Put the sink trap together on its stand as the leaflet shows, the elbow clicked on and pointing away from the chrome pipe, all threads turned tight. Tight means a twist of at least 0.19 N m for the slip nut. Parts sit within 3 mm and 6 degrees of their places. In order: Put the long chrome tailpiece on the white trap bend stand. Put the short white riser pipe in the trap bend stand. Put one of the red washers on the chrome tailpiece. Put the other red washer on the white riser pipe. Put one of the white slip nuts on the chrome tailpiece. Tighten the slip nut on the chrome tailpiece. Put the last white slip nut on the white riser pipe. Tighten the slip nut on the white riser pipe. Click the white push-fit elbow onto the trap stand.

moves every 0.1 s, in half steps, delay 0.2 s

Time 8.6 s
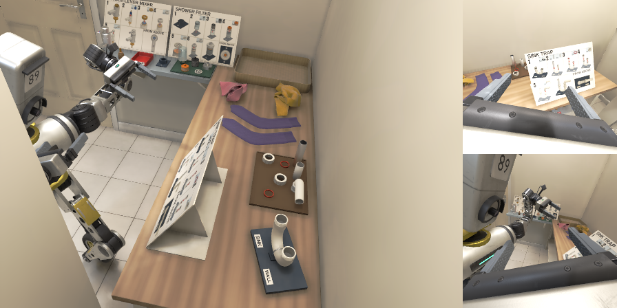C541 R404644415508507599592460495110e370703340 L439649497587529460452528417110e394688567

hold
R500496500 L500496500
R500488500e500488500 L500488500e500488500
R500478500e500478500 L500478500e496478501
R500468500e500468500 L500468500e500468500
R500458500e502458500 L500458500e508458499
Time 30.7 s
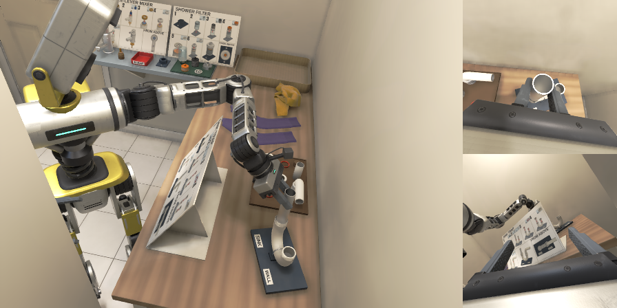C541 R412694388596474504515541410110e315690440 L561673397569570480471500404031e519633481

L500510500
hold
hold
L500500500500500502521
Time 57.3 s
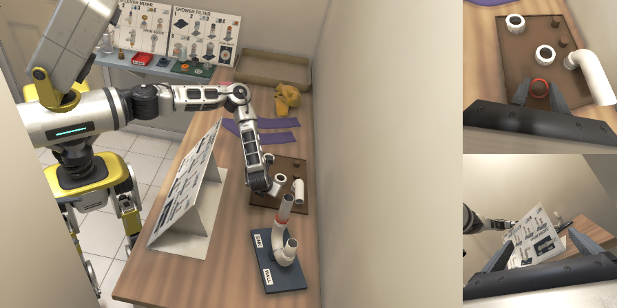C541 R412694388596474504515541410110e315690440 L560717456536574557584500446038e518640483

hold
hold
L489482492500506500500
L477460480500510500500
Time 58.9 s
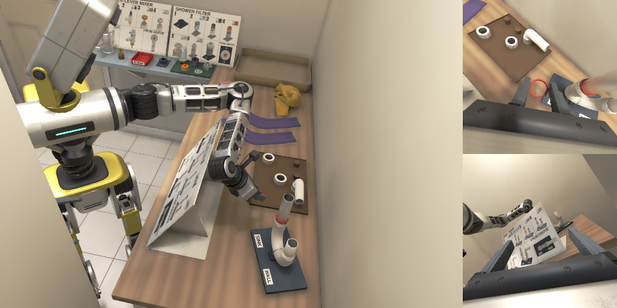C541 R412694388596474504515541410110e315690440 L543689419562574527540500408038e521636474

L519476422500536500500
L527476419500536500500
L538476415498536500500
L549478413498534500500e501486466
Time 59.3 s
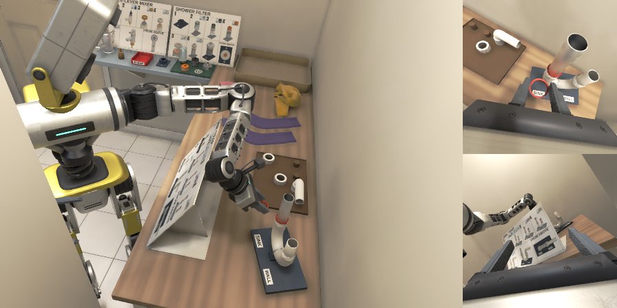C541 R412694388596474504515541410110e315690440 L545684402567574510513501401038e522633467

L558482416498530500500e500486460
L565488425500524500500
L557500448500516500500
L542512468498510500500
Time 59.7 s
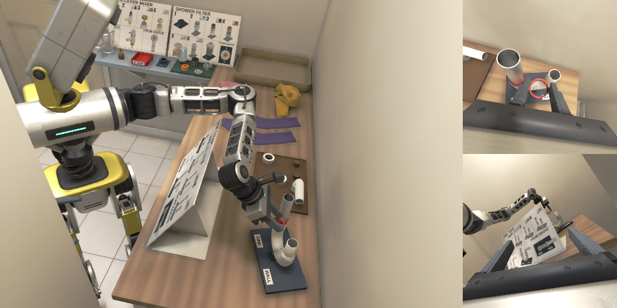C541 R412694388596474504515541410110e315690440 L557679381567574491486501401038e522630456

L523524485498506500500
L507526497
L500518502
hold
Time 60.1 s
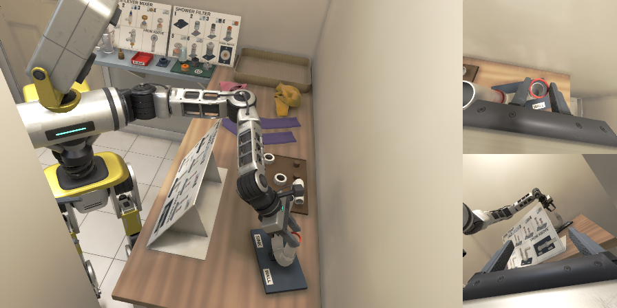C541 R412694388596474504515541410110e315690440 L565681374566574486479500402038e522631453

hold
hold
L500506500
L500514500
L500516500
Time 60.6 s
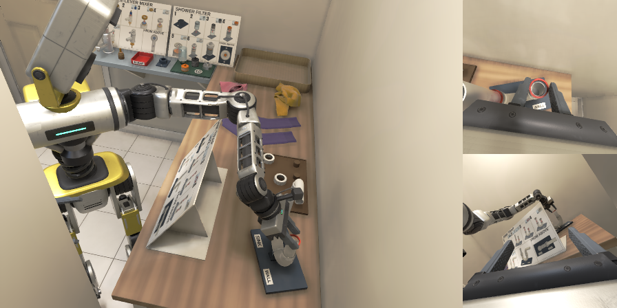C541 R412694388596474504515541410110e315690440 L565683374566574486479500402038e522632453

L500516500
L500526500
L500536500
L500540500
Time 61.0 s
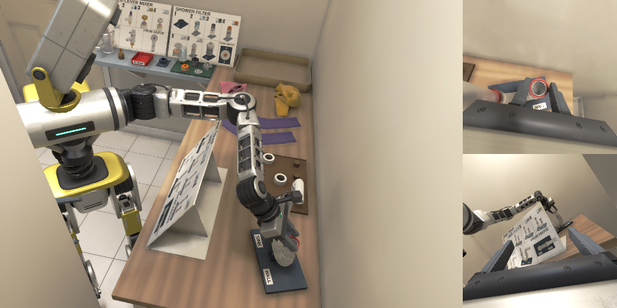C541 R412694388596474504515541410110e315690440 L565687374566574486479500402038e522634453

L502538500
L502528500
L500518500
hold
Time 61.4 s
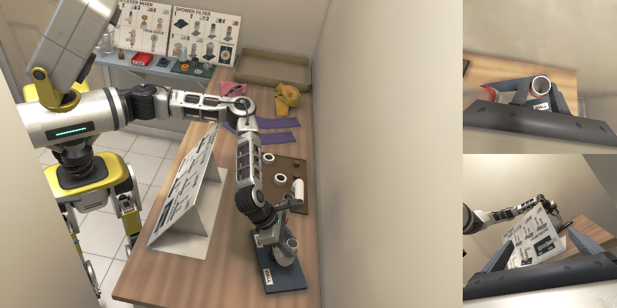C541 R412694388596474504515541410110e315690440 L565695374566574486479500402038e522636452

hold
L500502500
hold
L500502500500500500512
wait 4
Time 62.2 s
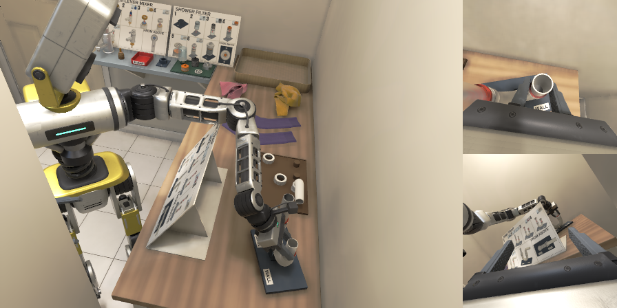C541 R412694388596474504515541410110e315690440 L565697374566574486479500402038e522637451

hold
L498496500
L488478502e499486504
L475458506e500476512
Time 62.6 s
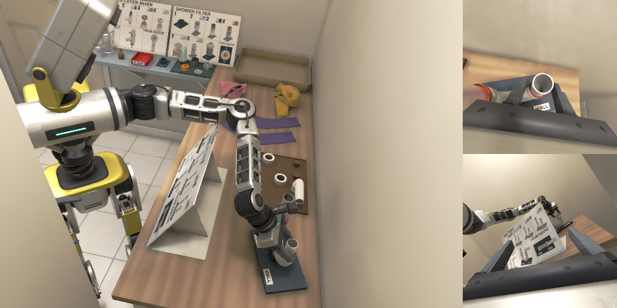C541 R412694388596474504515541410110e315690440 L565697374566574486479500402050e522637451

L464446508
L462442508
L466452513500498500500
L468466521500496500500
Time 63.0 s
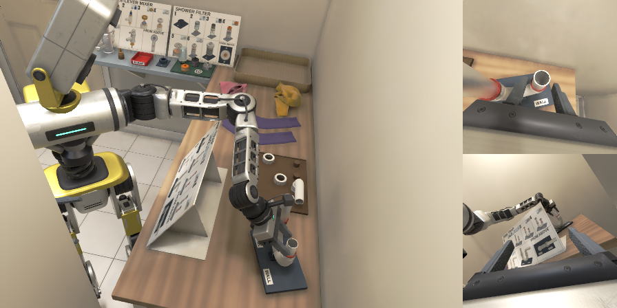C541 R412694388596474504515541410110e315690440 L560689376566574486479500402050e522633454

L468488547500490500500
L469506578500482502500
L472518599502476502500
L476524608502472502504
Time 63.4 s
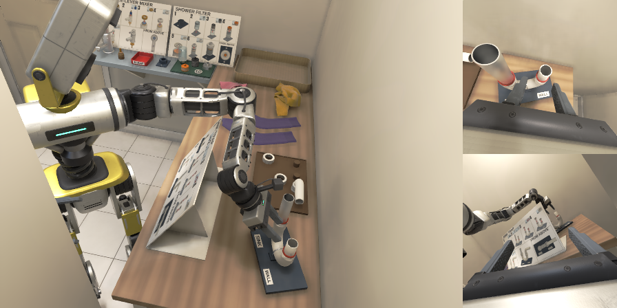C541 R412694387596474504515541410110e315690440 L552682382567573488483500402050e522631460

L482526609500466500500
L489528608500462500500
L492526600502462502500
L495522592502462502503
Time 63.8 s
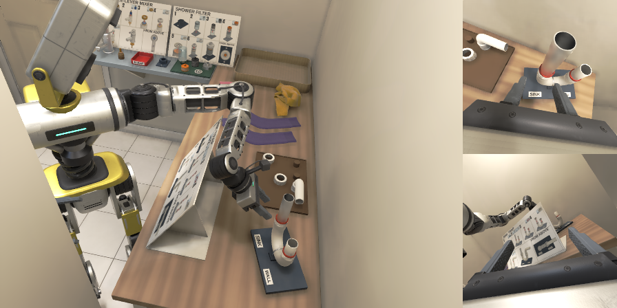C541 R412694388596474504515541410110e315690440 L547686405567574502504499400054e521635474

L498522587502460502500
L499520583500460502500
L500518577500462502500
L500516575500462502500
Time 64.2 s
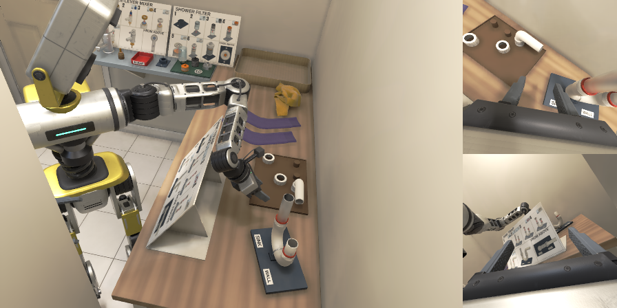C541 R412694388596474504515541410110e315690440 L546691425563575521533500405057e518638485

L502516573500462500500
L504516574500462500504
L504516574500462502500
L506516574500462502500
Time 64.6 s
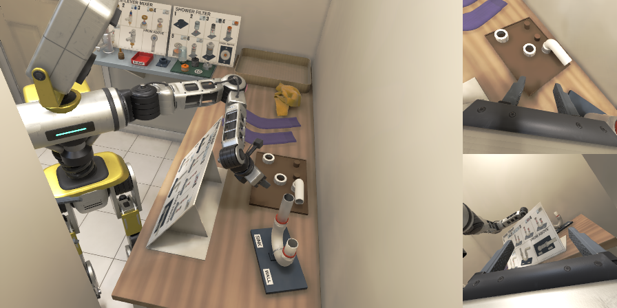C541 R412694388596474504515541410110e315690440 L547695442553575538559499419057e515639492

L508518576500462502500
L509518581500462500504
Re500498500 L514518587498462500500e474510536
L519520594498462502500e472512536
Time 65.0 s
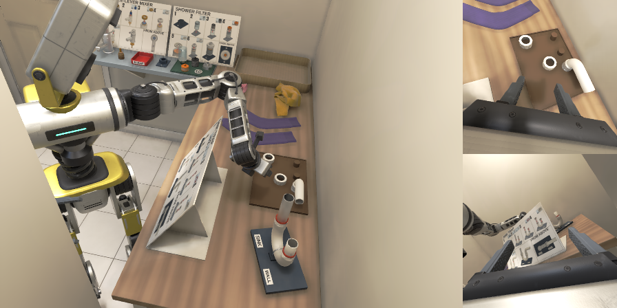C541 R412694388596474504515541410110e315690440 L549699462537576553582500443065e509640501

L524522599500466502500e475508530
L528524600500470500500e478506525
L535526595500472498500e485504516
L537528587500478500500
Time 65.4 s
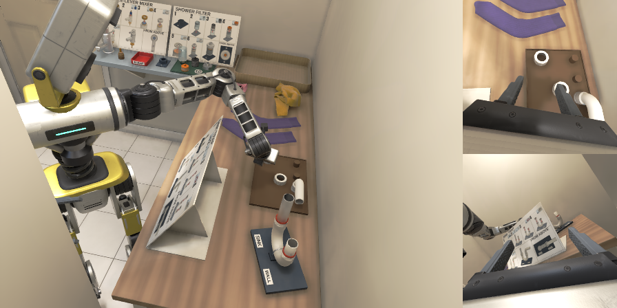C541 R412694388596474504515541410110e315690440 L553703480522577560594501465065e505642507

L531526562500486500500
L521524536500492500500
L510514514500496498500
hold
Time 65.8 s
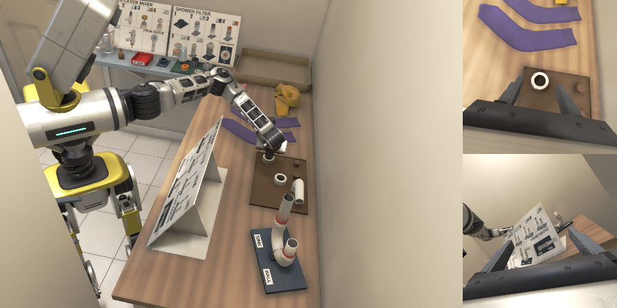C541 R412694388596474504515541410110e315690440 L561709498511577563598500482065e503642509

L500500500
hold
L500504500
L501520504
